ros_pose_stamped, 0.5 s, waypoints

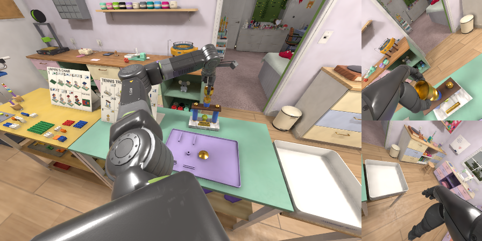R 455 -208 381, 0 0 -100, 100 0 0, 96, tips 15 -12 123, 21 106 124, 4 106 125, -13 107 122, -28 104 102. L 435 592 263, -1 0 -100, -66 -75 1, 47, tips 15 -12 124, 23 -74 125, 6 -75 125, -10 -43 56, -22 -42 51. Base. Head 66 42. Camera 31 78 613, 29 67 -68, 91 -41 -1
right_pose: {position: {x: 0.4555, y: -0.2082, z: 0.3815}, orientation: {x: 0.707, y: 0.707, z: 0.000, w: 0.000}}
right_gripper: {position: 0.0960}
right_thumb: {thumb_x: 0.0150, thumb_y: -0.0120, thumb_z: 0.1231}
right_index: {index_x: 0.0211, index_y: 0.1056, index_z: 0.1242}
right_middle: {middle_x: 0.0040, middle_y: 0.1063, middle_z: 0.1253}
right_ring: {ring_x: -0.0125, ring_y: 0.1067, ring_z: 0.1216}
right_little: {little_x: -0.0281, little_y: 0.1044, little_z: 0.1022}
left_pose: {position: {x: 0.4348, y: 0.5918, z: 0.2632}, orientation: {x: 0.936, y: -0.352, z: -0.003, w: 0.002}}
left_gripper: {position: 0.0472}
left_thumb: {thumb_x: 0.0151, thumb_y: -0.0119, thumb_z: 0.1242}
left_index: {index_x: 0.0233, index_y: -0.0735, index_z: 0.1251}
left_middle: {middle_x: 0.0062, middle_y: -0.0745, middle_z: 0.1252}
left_ring: {ring_x: -0.0100, ring_y: -0.0431, ring_z: 0.0556}
left_little: {little_x: -0.0220, little_y: -0.0419, little_z: 0.0506}
base: {forward: 0.0000, left: 0.0000, turn_left: 0.000}
head: {pan: 1.147, tilt: 0.738}

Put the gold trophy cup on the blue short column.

right_pose: {position: {x: 0.4560, y: -0.2089, z: 0.3811}, orientation: {x: 0.707, y: 0.707, z: 0.000, w: -0.001}}
right_thumb: {thumb_x: 0.0149, thumb_y: -0.0120, thumb_z: 0.1231}
left_pose: {position: {x: 0.4342, y: 0.5862, z: 0.2639}, orientation: {x: 0.650, y: -0.760, z: 0.003, w: 0.002}}
left_gripper: {position: 0.0327}
left_thumb: {thumb_x: 0.0176, thumb_y: -0.0284, thumb_z: 0.1222}
left_index: {index_x: 0.0228, index_y: -0.0662, index_z: 0.1244}
left_middle: {middle_x: 0.0063, middle_y: -0.0671, middle_z: 0.1233}
left_ring: {ring_x: -0.0101, ring_y: -0.0433, ring_z: 0.0556}
left_little: {little_x: -0.0215, little_y: -0.0415, little_z: 0.0508}
base: {forward: -0.0001, left: 0.0000, turn_left: 0.001}
